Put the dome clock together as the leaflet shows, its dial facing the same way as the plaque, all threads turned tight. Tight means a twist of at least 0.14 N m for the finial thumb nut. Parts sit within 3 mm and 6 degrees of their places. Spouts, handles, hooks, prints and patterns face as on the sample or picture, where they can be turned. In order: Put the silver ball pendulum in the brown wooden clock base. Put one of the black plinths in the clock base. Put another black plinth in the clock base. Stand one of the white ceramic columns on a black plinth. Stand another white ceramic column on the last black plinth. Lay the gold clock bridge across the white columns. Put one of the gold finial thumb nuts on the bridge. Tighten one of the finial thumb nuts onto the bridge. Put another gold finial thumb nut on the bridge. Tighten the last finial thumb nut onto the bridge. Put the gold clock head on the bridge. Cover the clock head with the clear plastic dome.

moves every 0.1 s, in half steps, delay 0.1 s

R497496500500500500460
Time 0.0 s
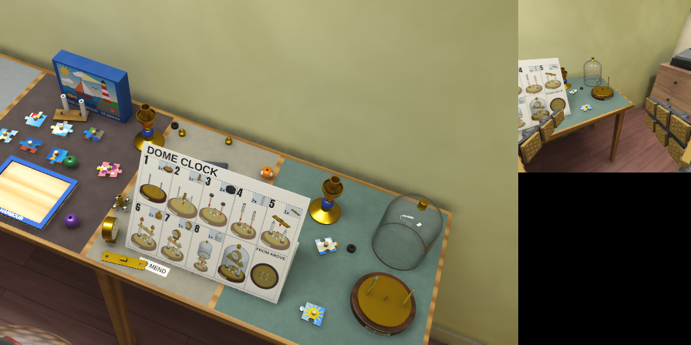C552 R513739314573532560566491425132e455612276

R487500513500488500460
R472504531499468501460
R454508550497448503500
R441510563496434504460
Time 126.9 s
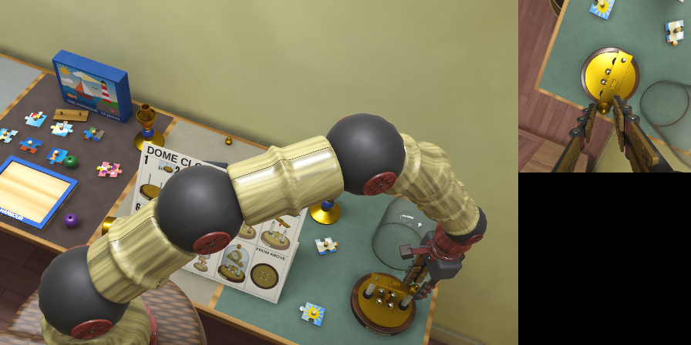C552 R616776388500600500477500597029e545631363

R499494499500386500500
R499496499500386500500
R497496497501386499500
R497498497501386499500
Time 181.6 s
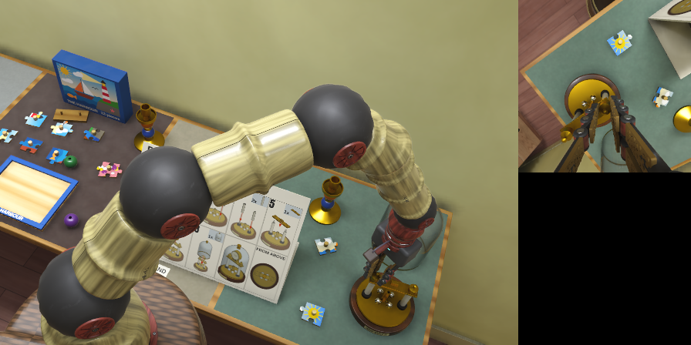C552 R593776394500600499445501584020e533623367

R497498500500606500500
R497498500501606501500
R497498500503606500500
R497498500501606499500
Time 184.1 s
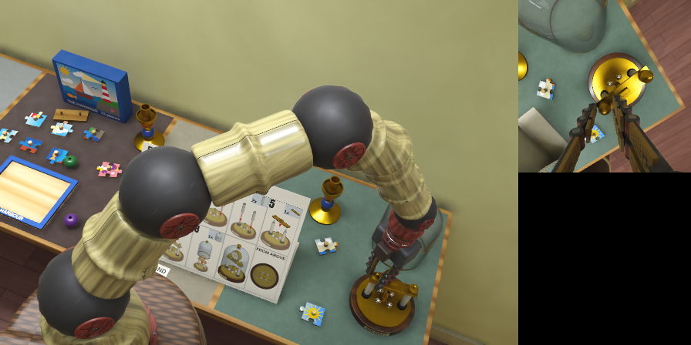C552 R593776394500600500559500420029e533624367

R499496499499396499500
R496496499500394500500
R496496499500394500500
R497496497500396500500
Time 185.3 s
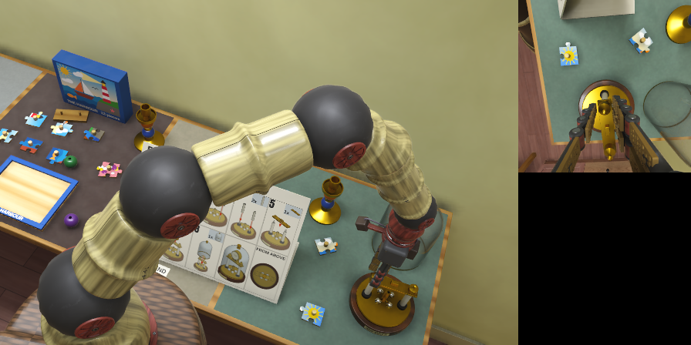C552 R594776394500600500527500596029e533624367

R497496500500394500500
R497496500500394500500
R499496499500394500500
R497496497500396500500
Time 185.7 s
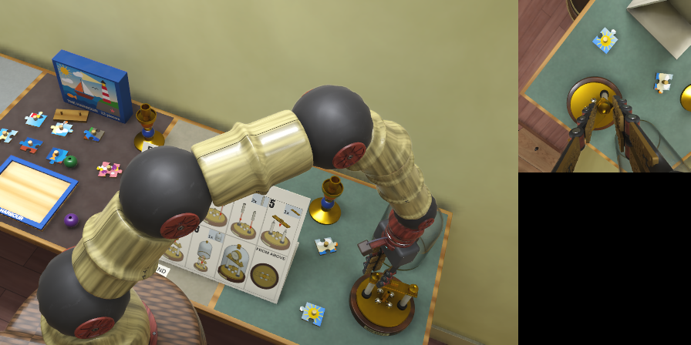C552 R593776394500600500451500587029e533624367

R497496497500396500500
R497496497500394500500
R499496499499394499500
R499496499499394499500
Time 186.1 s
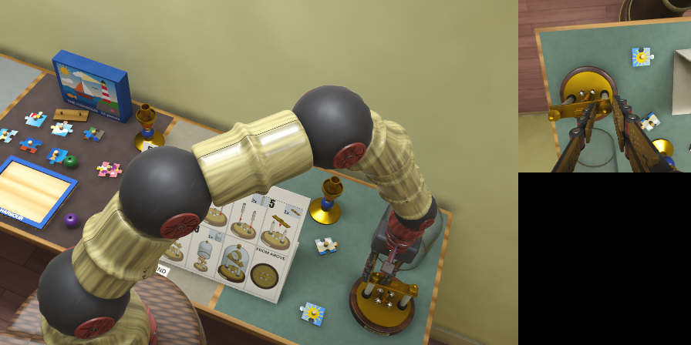C552 R593776394500600500404500528029e533624367

R497496500500396500500
R497496497500396500500
R497496497500394500500
R497496497500402500500
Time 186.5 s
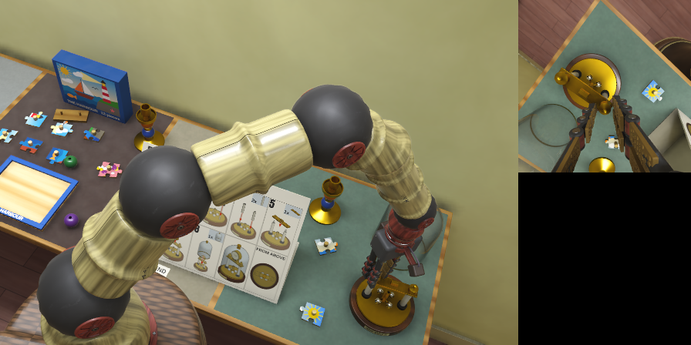C552 R593776394500600499412500453029e533624367

R499496499500438500500
R497498500500476500500
R497496500
R497496497500500500471
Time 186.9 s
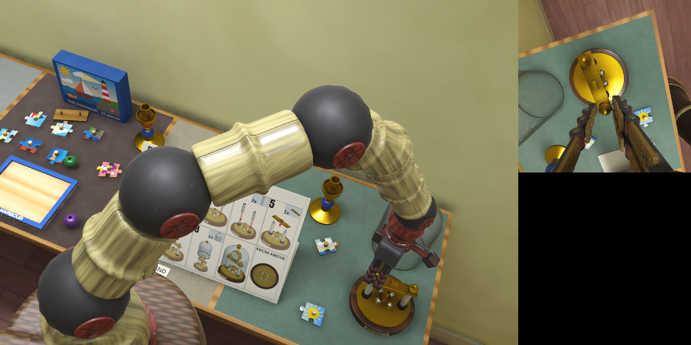C552 R593776394500600499443500418029e533624367

hold
hold
hold
R497496500
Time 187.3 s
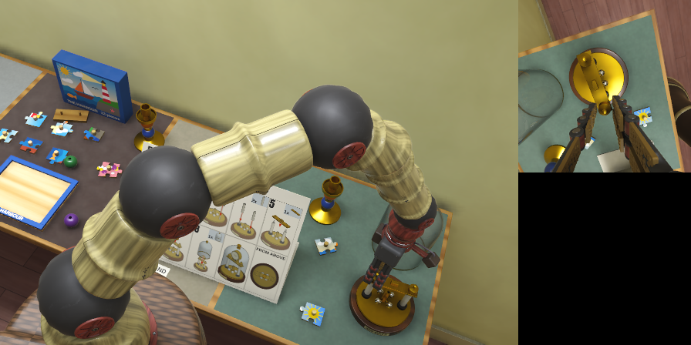C552 R593776394500600499443499418026e533624367

hold
hold
hold
R497496500500508500500
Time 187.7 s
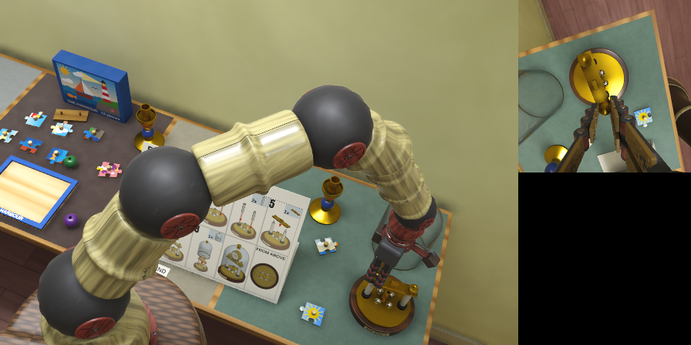C552 R593776394500600499443499418020e533624367

R497496500501546499500
R497496500501586499500
R497496500501606499500
R497496500501610499500
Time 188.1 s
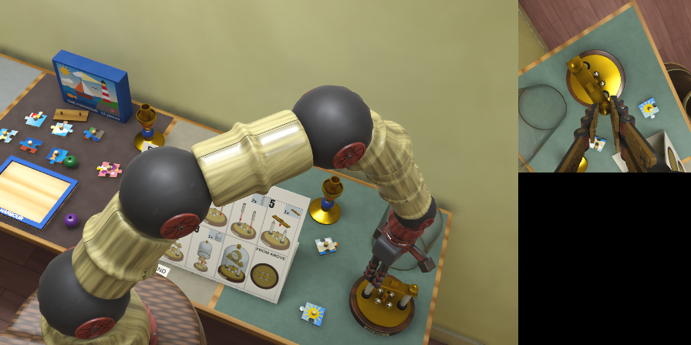C552 R593776394500600499420500440019e533624367

R497496500501612499500
R497496500501612499500
R497496500501612499500
R497496500501612499500
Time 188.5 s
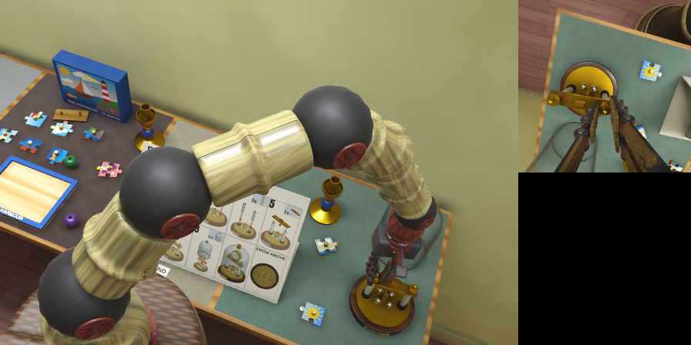C552 R593776394500600499401500516019e533624367

R497496500501612499500
R497496500501610499500
R499496501501610499500
R499496501500612497500
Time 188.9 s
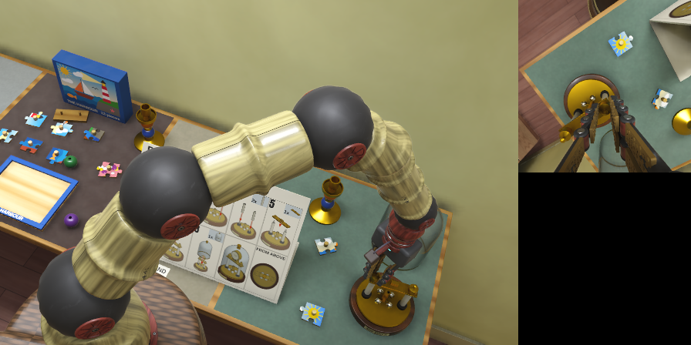C552 R593776394499600499443500582019e533624367

R500496500500612497500
R500496500501612499500
R500496500501612499500
R500496500501612499500
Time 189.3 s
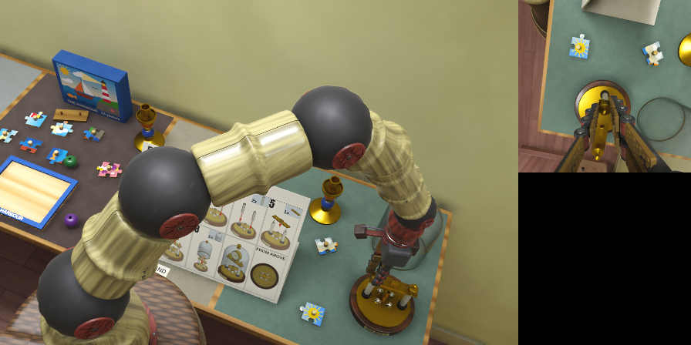C552 R593776394500600499520501598019e533624367

R500496500501612499500
R499496499501610499500
R499496499501610499500
R499496499500610497500
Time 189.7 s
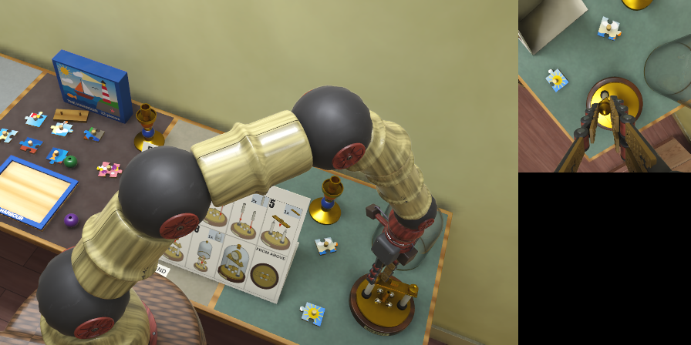C552 R593776394499600500585501553019e533624367

R499498499500610497500
R499498499501606499500
R499496499501588499500
R499496499500564497500
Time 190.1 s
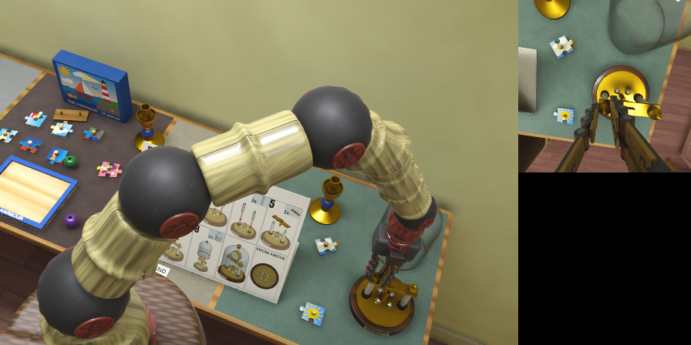C552 R593776394499600500597500476019e533624367

R499496499500542497500
R499496499500528497500
R499496499500516500500
hold
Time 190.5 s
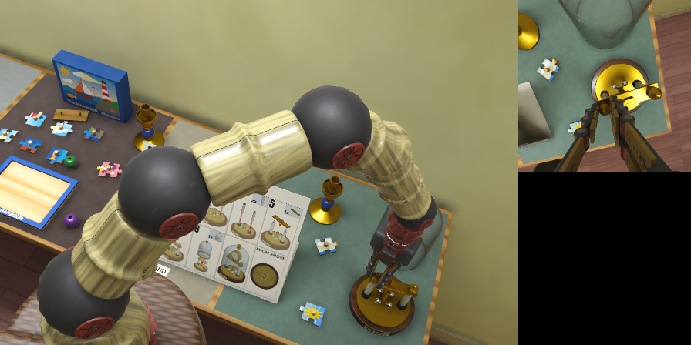C552 R593776394500600500583500444019e533624367

hold
R499496499501502499510
hold
hold
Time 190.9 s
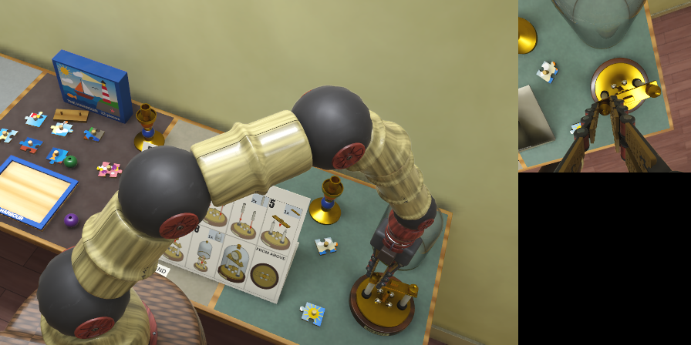C552 R593776394500600500581500442019e533624367

hold
R497498497
hold
hold
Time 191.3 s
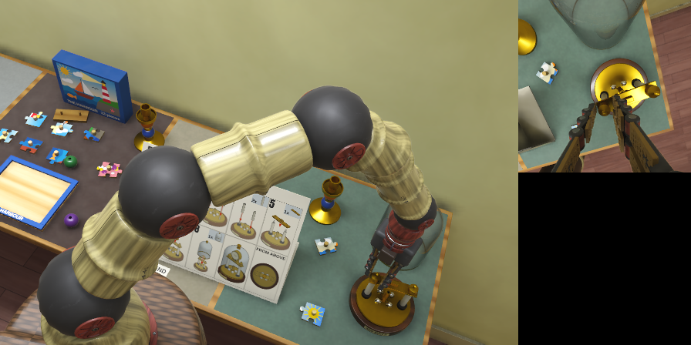C552 R594777394500600500581500441030e533624367

hold
R496466499
R490438496500498500500
R459438487500488500500
R421462475499476501500
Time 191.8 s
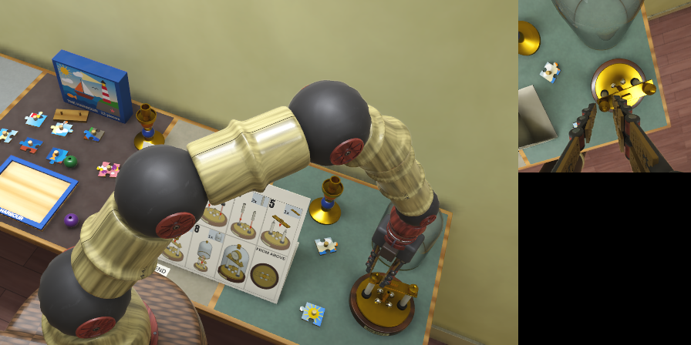C552 R593771394500600500581500442030e530620366

R397484471500466500500
R391496476500462500540
R385506482499462501540
R385506491499464501540
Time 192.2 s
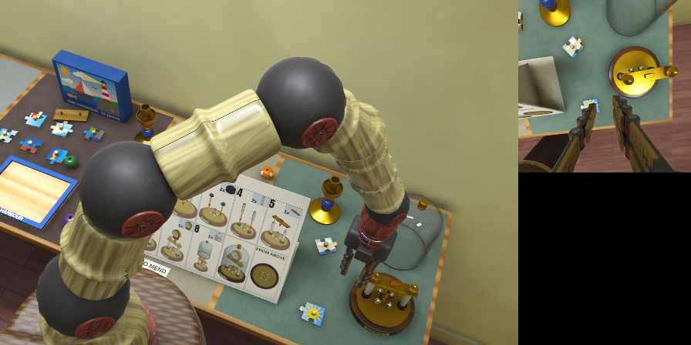C552 R574766389501600500592499461029e519609363

R384506498499464501540
R385504505499462501540
R385504510500462503540
R387504517501464501500
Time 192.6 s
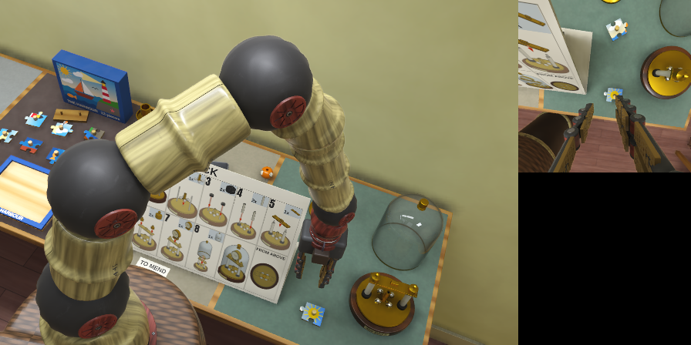C552 R550768389501600499599499488044e509604365

R388506522501464501500
R387506523501464501500
R388506524500464503500
R388506524500466503500
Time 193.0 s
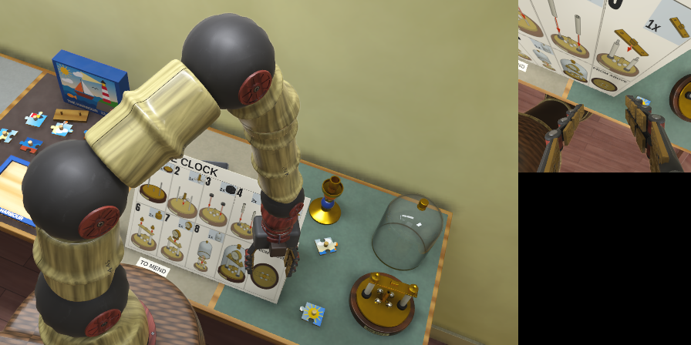C552 R526769393501600500599499515076e498601370

R388506524501466501500
R387506526501464501500
R387506526500464503500
R387506526500464503500
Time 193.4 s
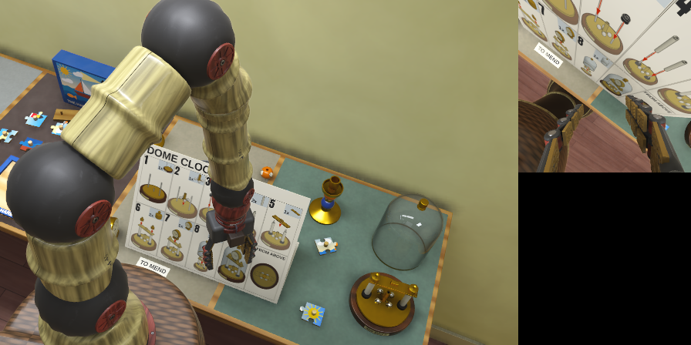C552 R502771399501600500592499540076e486600377

R387506526501464501500
R387506526501464501500
R387506526501464501500
R387506526500466503500
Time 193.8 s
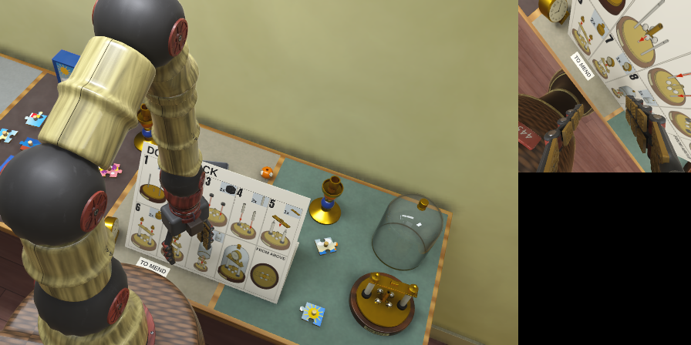C552 R479773404502600499577499563076e470601383

R387506526500466503500
R387506526501464504500
R387506526501464504500
R390508529500464503500
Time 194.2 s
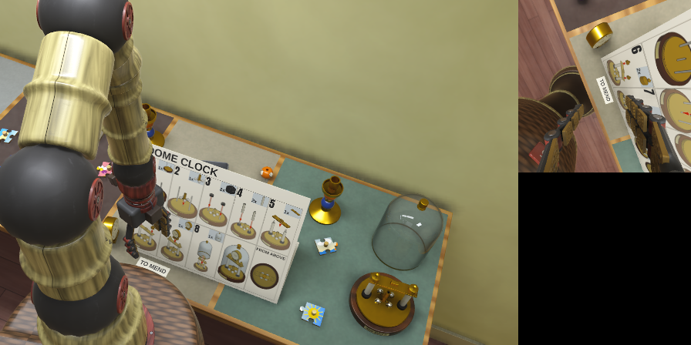C552 R455775409502600500558499581076e454603387

R397510536500464503500
R408512541500462503500
R435518554500464503500
R463522565500466503500
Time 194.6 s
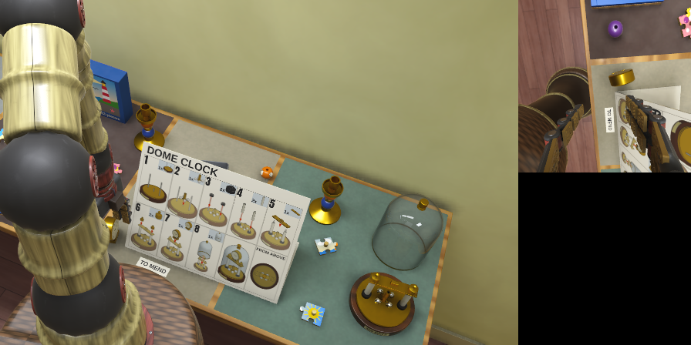C552 R433777416502600499534500594076e438606392

R488520561500474503500
R502514547500482503500
R506506523
R503498506
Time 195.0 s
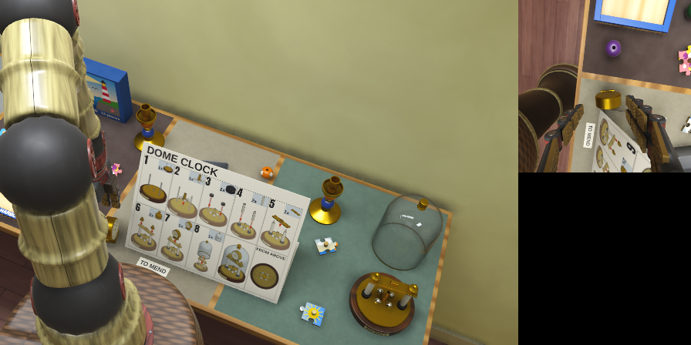C552 R429782429501600499514501599076e436612399

R500496497503500500500
hold
hold
hold
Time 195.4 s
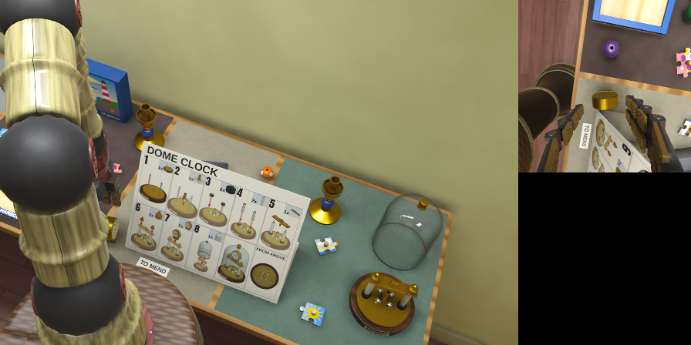C552 R429782429501600500513500599076e436612400

hold
R504496499
R504496499
hold
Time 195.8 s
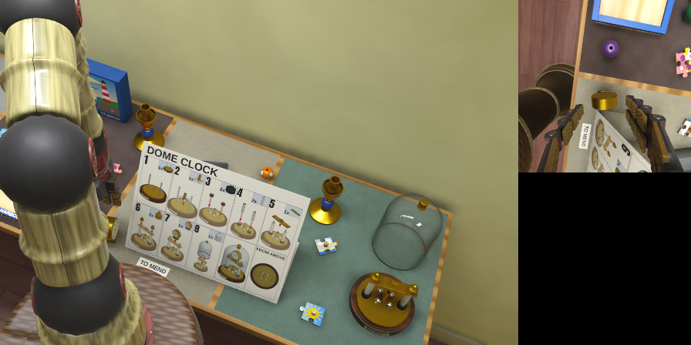C552 R429782430501600500514500599076e436612400

R503498497
hold
hold
R503518500
R504540501500498500500
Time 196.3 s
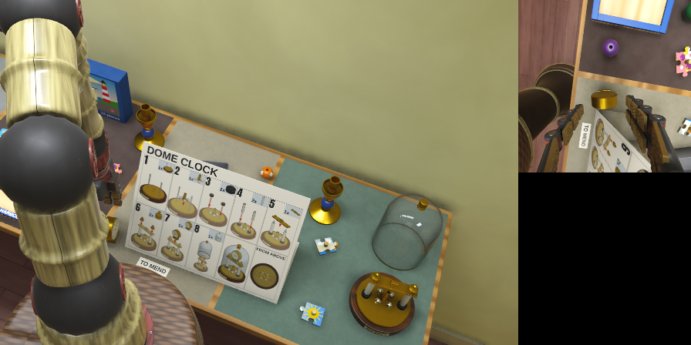C552 R429783430501600500514500599076e436612400

R506552500
R503550500
R503540497501500501500
R501526499
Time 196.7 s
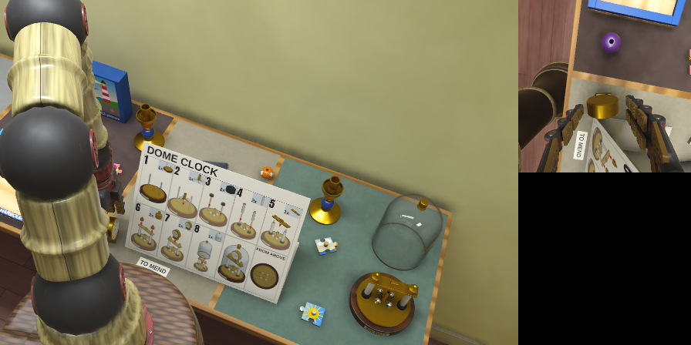C552 R430794430501600499513501599076e435621406

R501510499
R501502496
hold
R501496499500500500471
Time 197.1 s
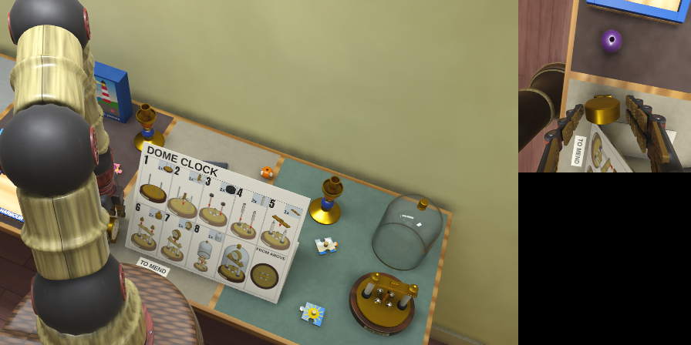C552 R430797430500600500513500599076e435624408

R501496499
hold
hold
hold
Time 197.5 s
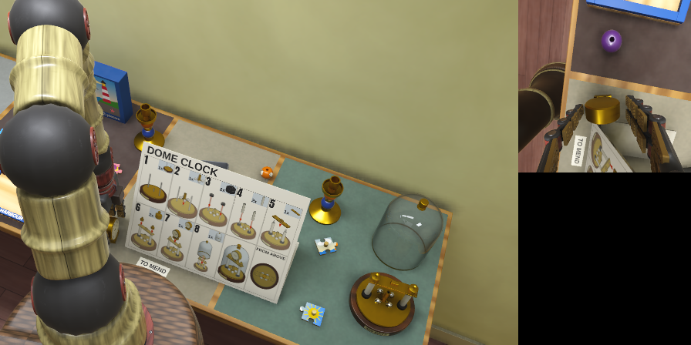C552 R430797430500600499513500599075e435624408

hold
hold
hold
hold
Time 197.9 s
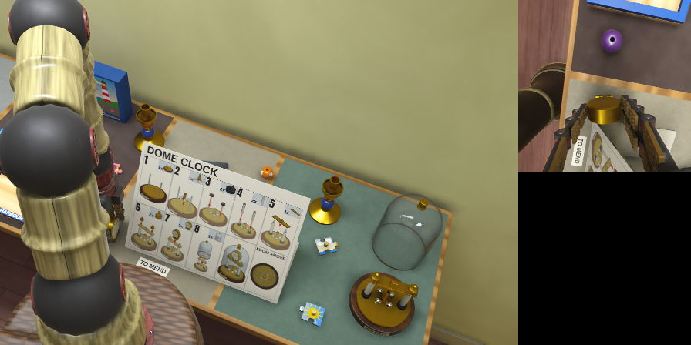C552 R430797430500600499513500599058e435624408

hold
hold
hold
R500474494
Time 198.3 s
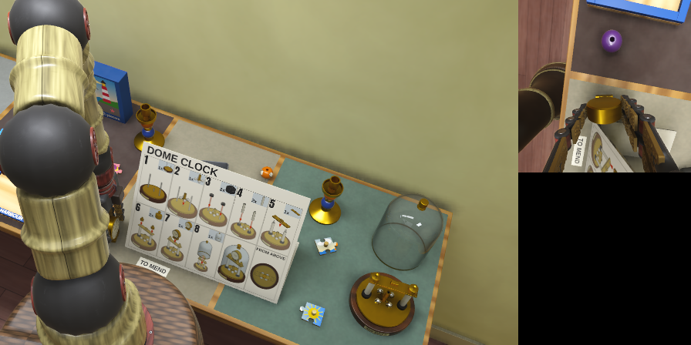C552 R430797430500600499513501599058e435624408

R499448487500504500500
R500426466500514500500
R505418443500524500500
R531422438500532500500
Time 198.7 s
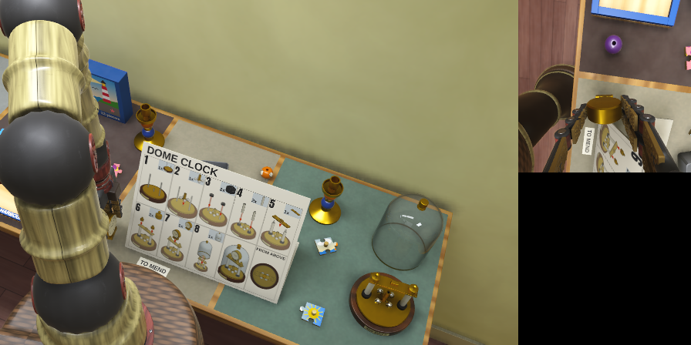C552 R430786426500600500520500598058e436616402

R562436443500534500500
R588456457499532501500
R603470470497530500500
R609478476499528499500
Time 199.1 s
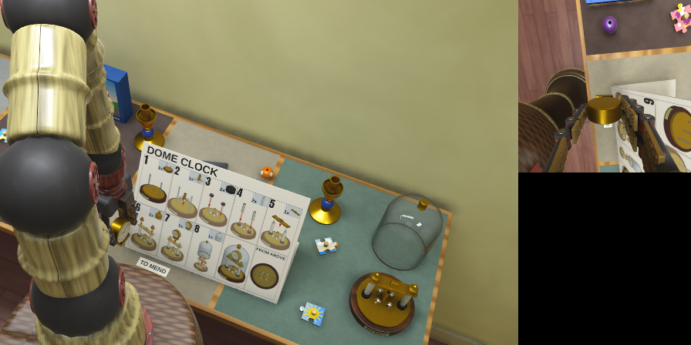C552 R443774415499600501542500591058e445603390

R609482476499526499500
R609482473499526499500
R610480471500526497500
R610480471500526497500
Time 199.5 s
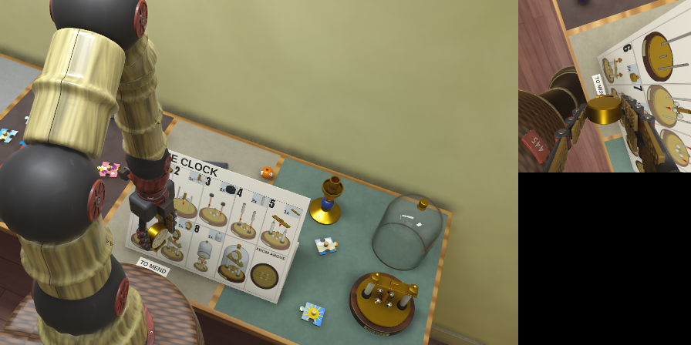C552 R466770410499600500559501581058e460600385

R612482473499526499500
R612482476499528499500
R612480476500528497500
R610480474500526497500
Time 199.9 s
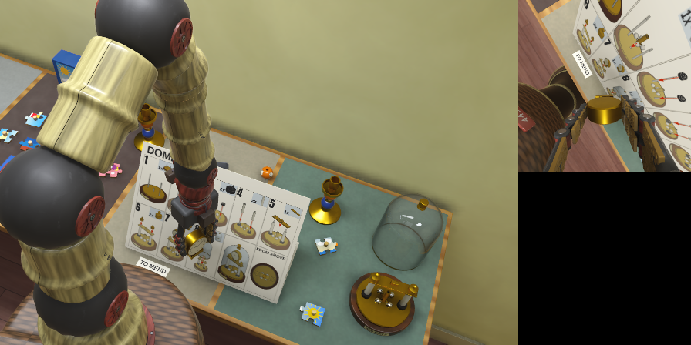C552 R488767405499600500574501568058e474597379

R609480473497526497500
R610480474497526497500
R610480477500526497500
R607482474499526499500
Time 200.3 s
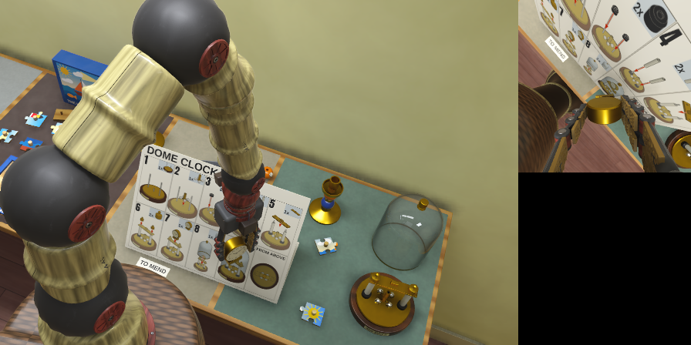C552 R511763400499600500585501552058e486596372

R610480474499526499500
R610480474499526499500
R609480476500526497500
R607480474500526497500
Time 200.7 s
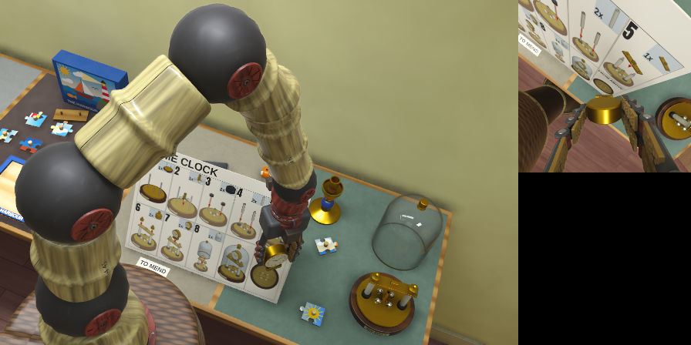C552 R534760395498600500594501535058e496596366

R607478474500528497500
R607478474499528499500
R607480474499526499500
R609480476499526499500
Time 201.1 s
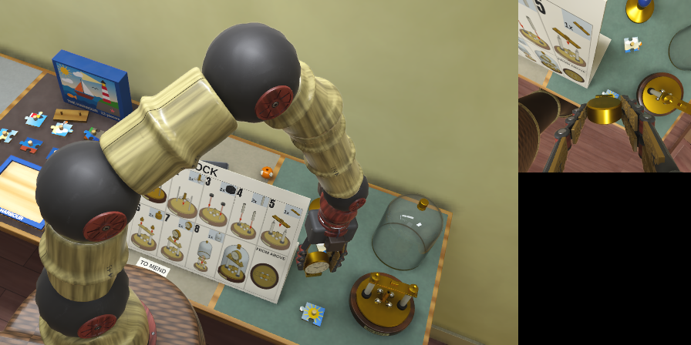C552 R557756390499600500599501516058e506598362

R607480474500526497500
R607478474500526497500
R606480476500526497500
R606490487499528499500
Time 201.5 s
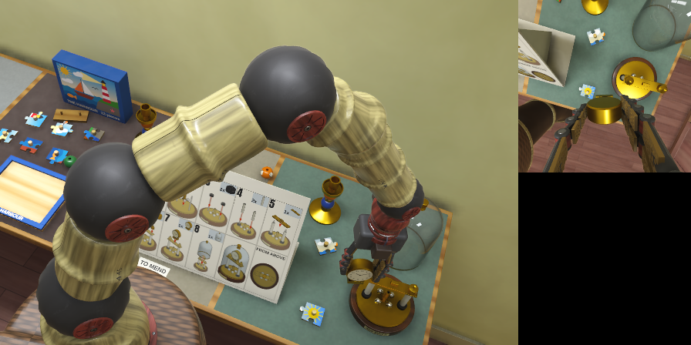C552 R580753385499600500600501496058e516602358

R602504502499530499500
R589522521500528497500
R569536535501524499500
R540540531501516499500
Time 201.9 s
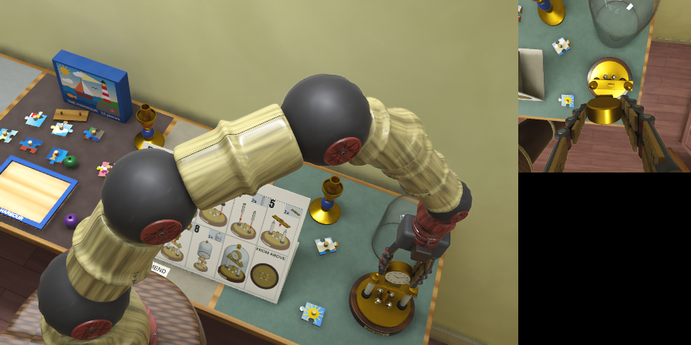C552 R601756387498600500597501476058e528612359

R516534518501508496500
R501516504501504496500
R496500499
hold
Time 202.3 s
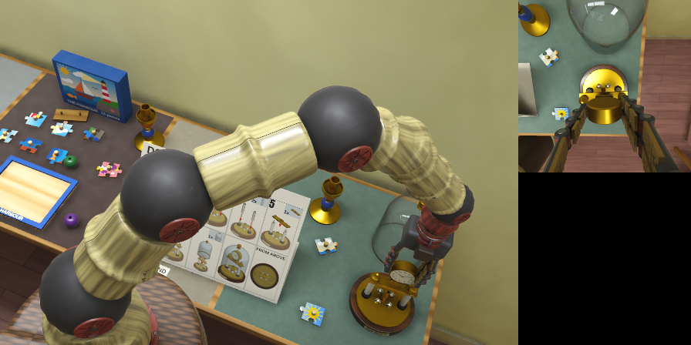C552 R605763390500600500595501470058e533620362

hold
hold
hold
R496494499
